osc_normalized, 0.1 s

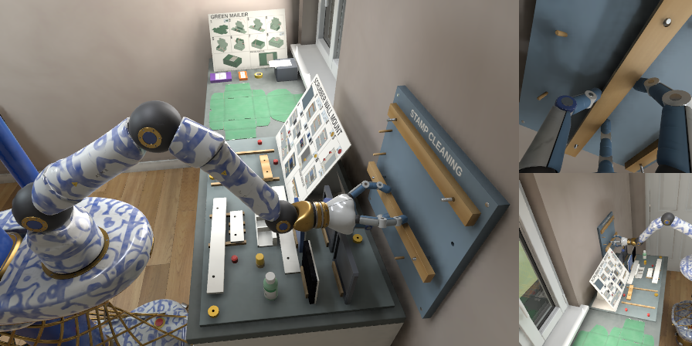R 826 -47 220, 100 0 -8, 8 0 100, 62, tips 0 -15 149, 44 26 146, -44 26 147. Base. Camera 514 -517 801, 3 74 -67, 100 -8 -4

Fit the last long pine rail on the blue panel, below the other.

[0.006, -0.004, 0.003, 0.000, 0.000, 0.000, 0.33, 0.000, 0.000, 0.000, 0.000, -0.005, 0.007, 0.006, -0.012, 0.005, 0.000, 0.000, 0.000]
